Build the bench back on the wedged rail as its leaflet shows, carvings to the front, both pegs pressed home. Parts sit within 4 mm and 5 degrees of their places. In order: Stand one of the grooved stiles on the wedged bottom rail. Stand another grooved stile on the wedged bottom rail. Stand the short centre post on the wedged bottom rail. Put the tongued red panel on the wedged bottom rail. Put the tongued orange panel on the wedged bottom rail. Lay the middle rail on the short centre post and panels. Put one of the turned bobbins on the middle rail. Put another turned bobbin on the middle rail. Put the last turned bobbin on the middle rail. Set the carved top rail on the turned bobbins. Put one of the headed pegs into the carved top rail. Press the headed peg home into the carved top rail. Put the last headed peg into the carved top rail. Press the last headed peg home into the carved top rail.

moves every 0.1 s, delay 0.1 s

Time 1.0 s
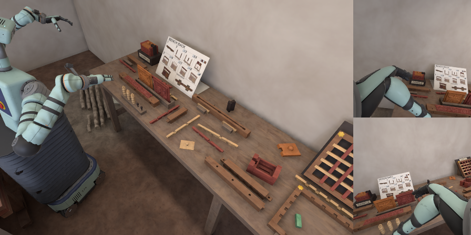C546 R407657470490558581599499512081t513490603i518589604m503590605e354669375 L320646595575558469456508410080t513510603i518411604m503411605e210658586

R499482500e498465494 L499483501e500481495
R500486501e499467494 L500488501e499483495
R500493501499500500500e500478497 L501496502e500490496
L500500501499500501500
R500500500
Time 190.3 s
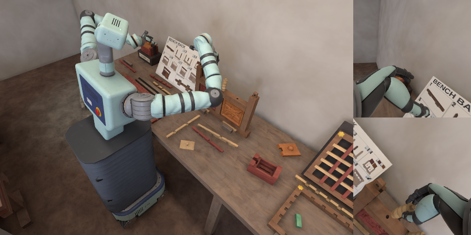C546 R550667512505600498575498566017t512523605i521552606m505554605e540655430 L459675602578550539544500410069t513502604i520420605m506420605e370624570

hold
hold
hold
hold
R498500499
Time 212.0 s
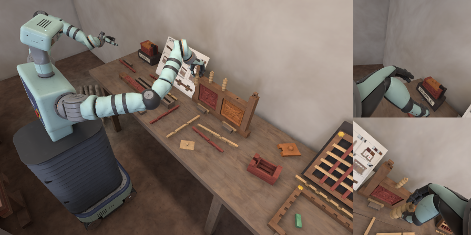C546 R530666489503600497593499538018t513522604i520554605m505552606e477650419 L396675599578550538544500410069t513502604i520420605m506420605e308624567

B533451500
B534449500
B534449500
B532451501
B529456501
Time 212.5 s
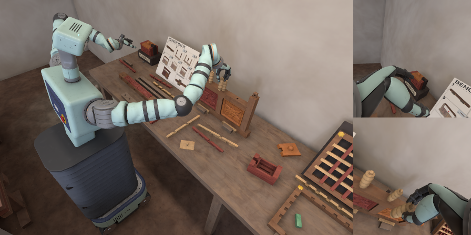C546 R563667480502600497593499538018t512522605i520554605m506552606e508650410 L428675590578550538544500410069t513502604i520420605m506420605e339624558

B525463500
B520471500
B513481500
B506491500
hold
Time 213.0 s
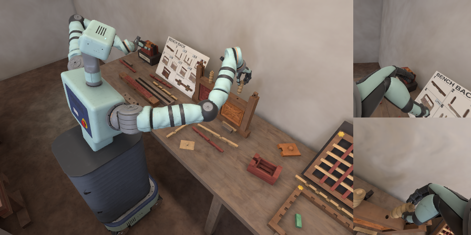C546 R586668474502600497593499538018t512522605i520554605m506552606e530650405 L451675584577550538544500410069t513502604i520420605m506420605e359624552

hold
Rt501507498
hold
hold
hold
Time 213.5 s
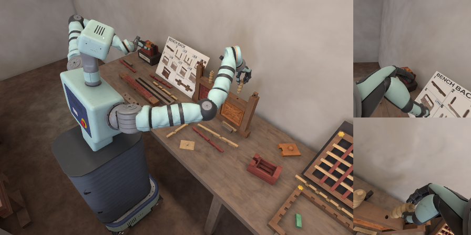C546 R585667475502600497593499538018t513522604i520554605m506552606e530650405 L450675585578550538544500410069t513502604i520420605m506420605e361624552

hold
hold
hold
R499501499
R499504499
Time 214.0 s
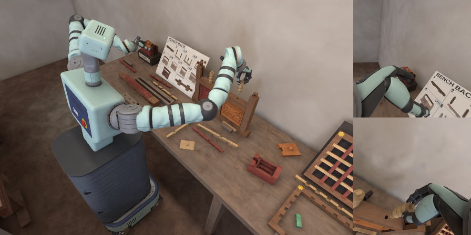C546 R585667475502600497593499538018t513522604i520554605m506552606e530650405 L450675584578550538544500410069t513502604i520420605m506420605e361624552

R499508498500500499500
R499510498
R498508498499500499500
R498505498
hold
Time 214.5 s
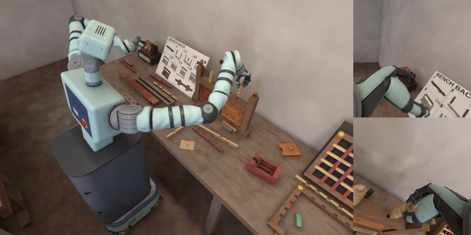C546 R585672474503600497593498538018t513522604i520554605m506552606e530653403 L450675584578550538544500410069t513502604i520420605m506420605e361624552

hold
hold
hold
R499499499
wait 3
R499499499
R499500499
R499502500
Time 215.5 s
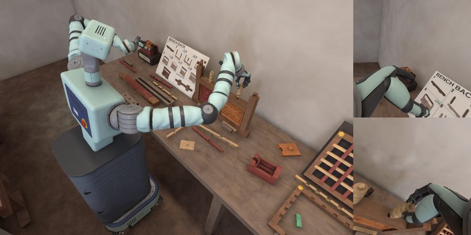C546 R585673474504600496593498538018t513522604i520554605m506552606e530653403 L450675584578550538544500410069t513502604i520420605m506420605e361624552

R499504500
R499504499
R499504499
R499504499
R498503499
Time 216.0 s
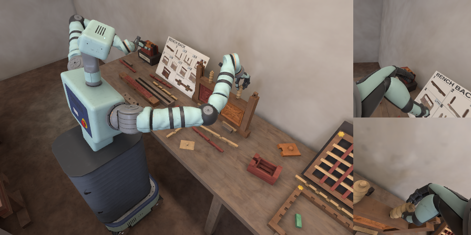C546 R585676474504600496593498538018t513522604i520554605m506552606e531655402 L450675584578550538544500410069t513502604i520420605m506420605e361624552

R499501499
R499500499
hold
hold
hold
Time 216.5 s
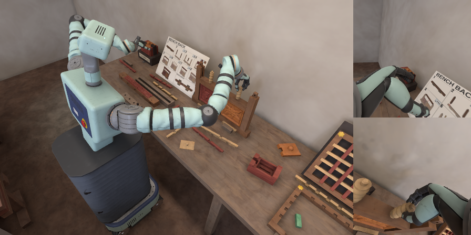C546 R585678474504600496593498538018t513522604i520554605m506552606e531655402 L450675584578550538544500410069t513502604i520420605m506420605e361624552

R499499499
R499500500
R499501500
R499502500
R498501499499500500500
R498500499
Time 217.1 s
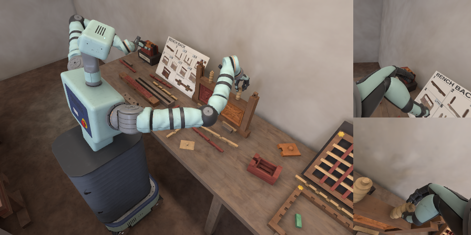C546 R585679474504600496593498538018t513522604i520554605m506552606e531656402 L450675584578550538544500410069t513502604i520420605m506420605e361624552

hold
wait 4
L500498499500500499500
L501498499498499496500
L502498498496497493500
L503498497495496490500
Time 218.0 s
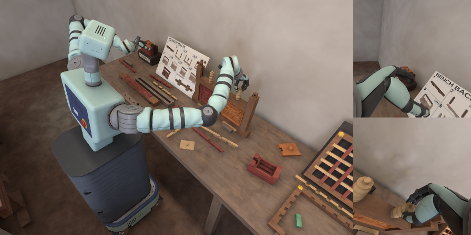C546 R585679474504600495593498538018t513522604i520554605m506552606e531656402 L451675584579548538545497411069t513502604i520420605m506420605e361624552

L504498497493495486500
L504498497490494482500e501509504
L505498497488492479500e502511505
L505498497486490476500e504510505
L505498496484489472500e504511505
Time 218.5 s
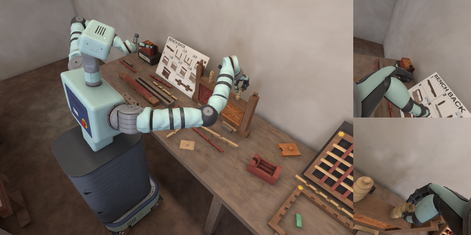C546 R585679474504600495593498538018t513522604i520554605m506552606e531656402 L454674583586530541550470419069t513502604i520420605m506420605e362627554

L504499496482487470500e504511505
L503500497479486468500e503513505
L502501498477484465500
L500502498475482463500e504514504
L499503497473481461500e502517504
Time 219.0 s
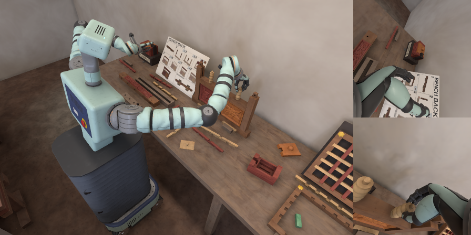C546 R585679474504600495593498538018t513522604i520553605m506552606e530656402 L456674583580496560532418452069t513502604i520420605m506420605e363633556

L498506498471479460500e499519505
L497507498470477460500e500519505
Re500500503 L495508497468476459500e498518503
L494510496467475458500e495519502
L494510496466473457500e494521502
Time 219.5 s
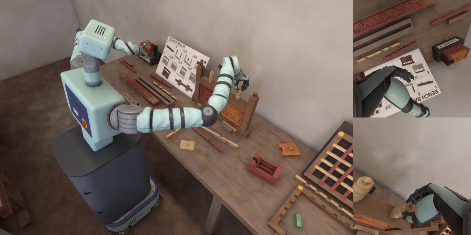C546 R585679474504600495593498538018t513522604i520553605m506552606e531656402 L454678583539491592467406505069t513502604i520420605m506420605e362643558

L495510496464472457500e494520501
L495509495464471458500e491519501
L495507495464471458500e491520499
L495506496464471459500e488519498
R499499499 L495503497465470459500e489518497
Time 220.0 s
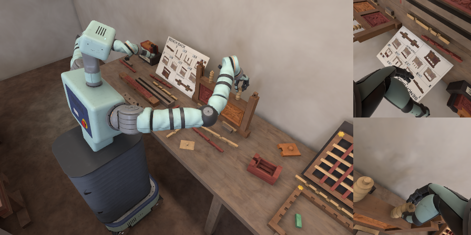C546 R585679474504600495593499538018t513522604i520553605m506552606e531656402 L450685581498543590404473510069t513502604i520420605m506420605e357653558

L496501497466470460500e489518497
L496497499467471462500e489517496
L495495502468472463500e488516495
L494493504470472464500e487514495
L492492505472473466500e488513495
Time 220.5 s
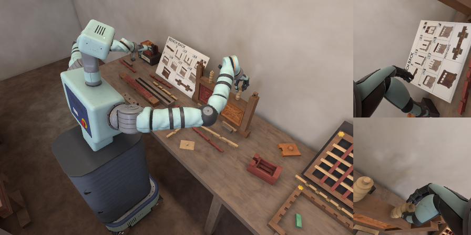C546 R585679474504600495593498538018t513522604i520553605m506552606e530656402 L448687579511589545420535451069t513502604i520420605m506420605e350662556

L492490506474475468500e488512495
L491488507476477470500e489510494
L490488508478478472500
L489489509480480474500
L489490509483482477500e491508495
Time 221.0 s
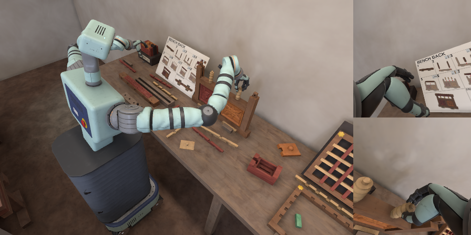C546 R585679474504600495593498538018t513522604i520553605m506552606e530656402 L445682582553583516478531408069t513502604i520420605m506420605e342667552

L489490508486484480500e493504496
L490490507488487483500e493503496
L492492506490489486500e495504497
L493493504492491489500e497504498
L494495503495494493500e499503499
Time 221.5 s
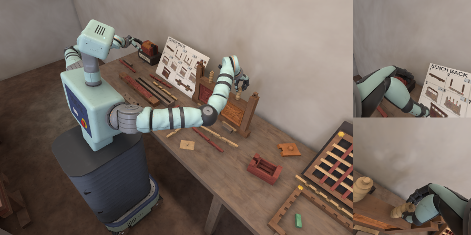C546 R585679474504600495593498538018t513522604i520553605m506552606e530656402 L440677587577563514513507401069t513502604i520420605m506420605e337669549

L496497501497496496500e500501500
hold
L500498499
hold
hold
